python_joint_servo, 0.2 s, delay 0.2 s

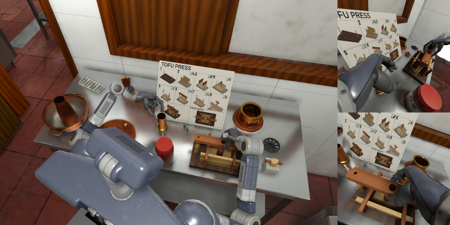R joints 40 52 -46 93 59 -85 16, 541 -144 156, -12 37 -92, 95 30 0, 34, tips 15 21 124, 23 70 126, 7 71 125, -10 43 56, -22 42 51. L joints 63 57 -56 87 98 -80 12, 501 210 201, -23 -73 -64, -96 30 0, 37, tips 15 -21 125, 23 -73 126, 6 -73 125, -10 -40 66, -22 -40 59. Torso joints 624. Base. Camera -107 -258 1179, 51 34 -79, 53 -85 -2
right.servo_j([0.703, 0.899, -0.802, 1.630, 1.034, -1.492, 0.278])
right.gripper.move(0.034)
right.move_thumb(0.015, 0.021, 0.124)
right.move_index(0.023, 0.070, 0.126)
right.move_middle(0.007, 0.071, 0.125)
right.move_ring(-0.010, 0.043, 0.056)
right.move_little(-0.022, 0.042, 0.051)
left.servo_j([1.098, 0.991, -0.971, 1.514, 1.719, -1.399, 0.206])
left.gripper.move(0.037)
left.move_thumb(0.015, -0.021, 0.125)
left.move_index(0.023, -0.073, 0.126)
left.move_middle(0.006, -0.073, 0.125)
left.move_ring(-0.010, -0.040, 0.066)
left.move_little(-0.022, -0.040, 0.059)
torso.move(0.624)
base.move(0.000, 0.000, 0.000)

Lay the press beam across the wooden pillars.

right.servo_j([0.709, 0.891, -0.807, 1.638, 1.026, -1.484, 0.261])
right.gripper.move(0.019)
right.move_thumb(0.016, 0.035, 0.121)
right.move_index(0.022, 0.063, 0.125)
right.move_middle(0.006, 0.065, 0.123)
right.move_ring(-0.011, 0.042, 0.056)
right.move_little(-0.021, 0.041, 0.052)
left.move_middle(0.006, -0.072, 0.125)
left.move_little(-0.021, -0.040, 0.059)
